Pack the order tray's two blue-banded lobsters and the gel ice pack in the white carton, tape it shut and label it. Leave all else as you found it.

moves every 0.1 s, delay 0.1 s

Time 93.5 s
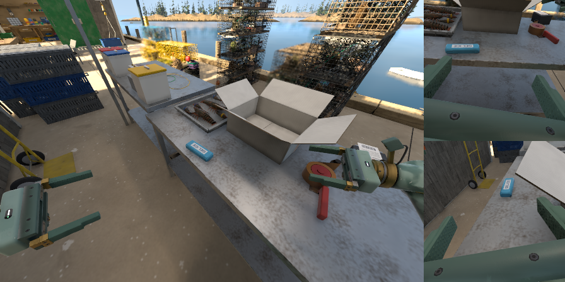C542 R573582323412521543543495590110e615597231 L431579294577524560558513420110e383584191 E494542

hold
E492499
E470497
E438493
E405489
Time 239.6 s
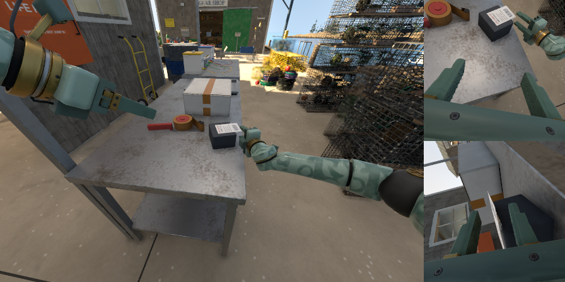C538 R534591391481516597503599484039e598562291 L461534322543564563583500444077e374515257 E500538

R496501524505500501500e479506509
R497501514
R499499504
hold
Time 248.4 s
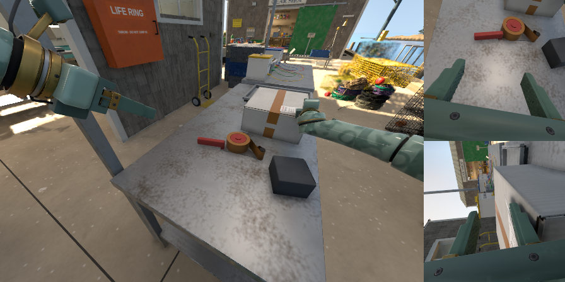C538 R608565403546511588514597480041e608548288 L461534322544564563583500444077e374515257 E500538

R496499505484496476500
R497502504483496476512e492486506
R496502505483495477500e491485506
R497505505482495478509
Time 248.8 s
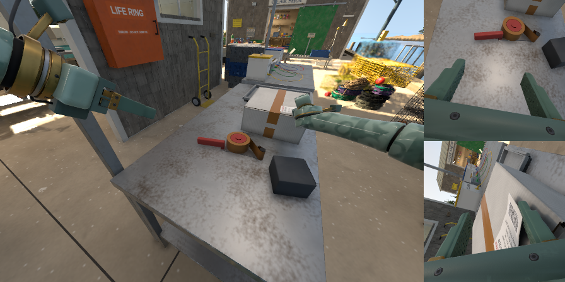C538 R604564406545516588547579461063e605542291 L461534322544564563583500444077e374515257 E500538

R497505505482494479500
R498507504482494479505
R498507504482494479500
R497508504481493479504
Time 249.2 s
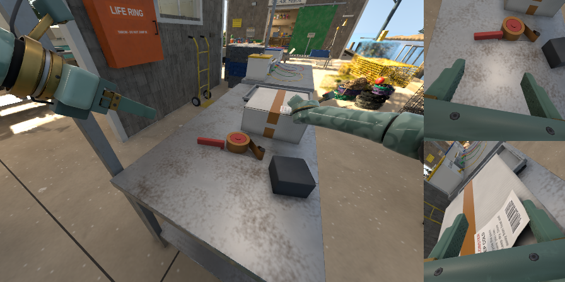C538 R602566408544525586572548450076e600538293 L461534322543564563583500444077e374515257 E500538

R496508503481492481500
R497508501482491483508
R500510499484492486500
R503511498486494490500
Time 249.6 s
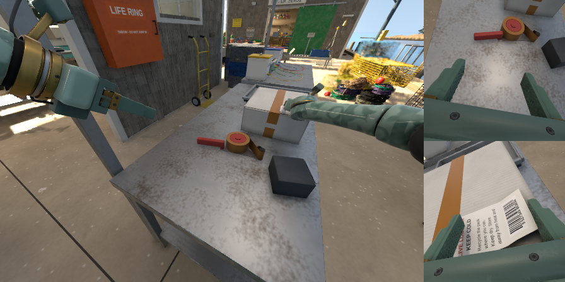C538 R600570409542537583586511451087e595535295 L461534322543564563583500444077e374515257 E500538

R502509498491497494500
hold
hold
hold
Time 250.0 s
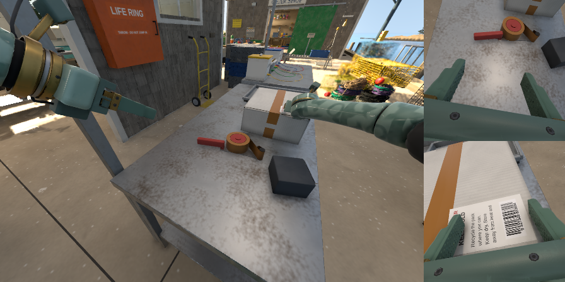C538 R601571409542541581589501454087e594534296 L461534323543564563583500444077e374515258 E500538

R508505496496499501497
R515504492494500502479e509493495
R518503491494500501500
R515502492496500501478
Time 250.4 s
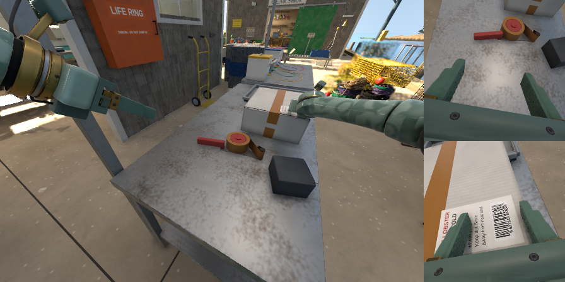C538 R605571407540545580589501454066e597532295 L461534322543564563582500443077e374515257 E500538

R513503493497500501500
R513502493497500500477
R513502493
R511502494498500501500
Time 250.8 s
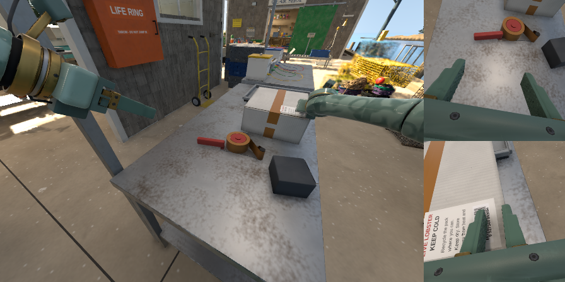C538 R611571404540548578589500454022e601531292 L461533322544564563582500443077e374515257 E500538

R507502496
hold
R500502499
hold
R500500498500501500514
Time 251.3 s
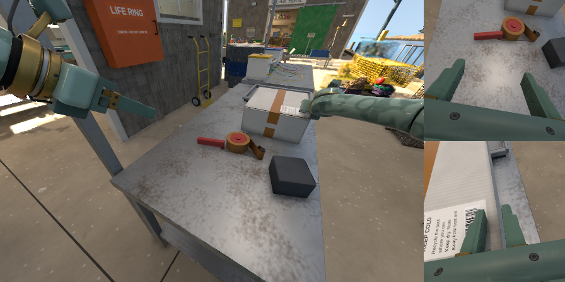C538 R613571403539550577589500455022e603531290 L461534322543564563583500443077e374515257 E500538

R498487494
R495472488500500500516
R494465478500499500500
R494467470499499500516
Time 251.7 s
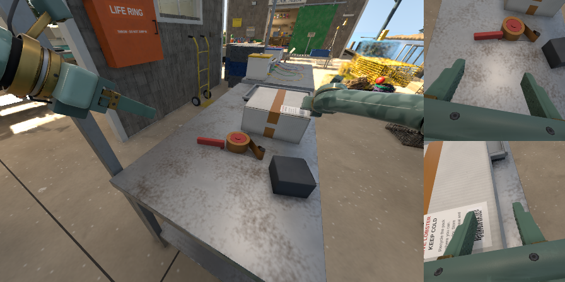C538 R612565400540550577589500454051e606527288 L461534322543564563582500443077e374515257 E500538

R495473461499498501500e527481469
R496478454499497501516e530485464 Le500500500
R497480450498497501500
R496481450498497501515
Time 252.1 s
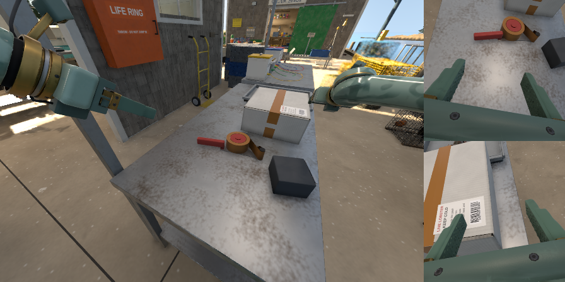C538 R610554384537550578590500457083e617520275 L461534322544564563582500443077e374515257 E500538

R495480451499497501500
R496482454499497501500e521509467
R498488471e513509480
R500496490
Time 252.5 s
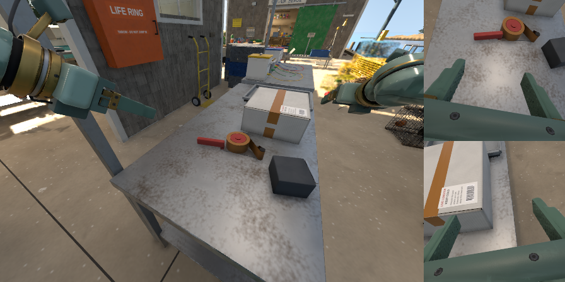C538 R608546363532552579593500462098e629521259 L461534322544564563582500443077e374515257 E500538

hold
hold
R500499499
hold
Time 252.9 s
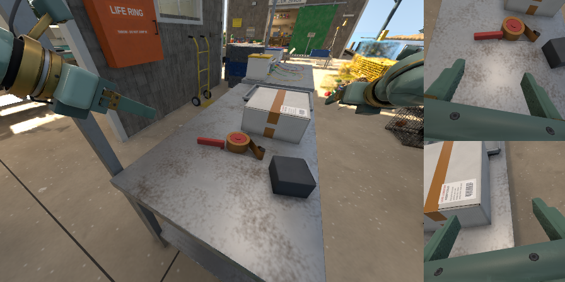C538 R608545360532553579593500462098e630522257 L461534322543564563583500443077e374515257 E500538

hold
hold
hold
hold
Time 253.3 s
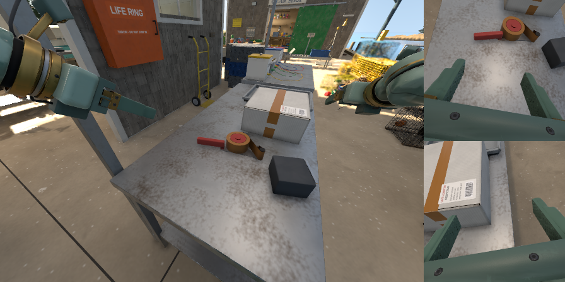C538 R608545360532553579593500462098e630522257 L461534322543564563583500443077e374515257 E500538

hold
hold
hold
hold
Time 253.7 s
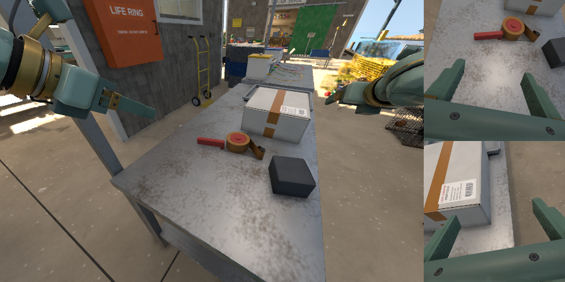C538 R608545360532553579593500462098e630522257 L461534322543564563583500443077e374515257 E500538

done
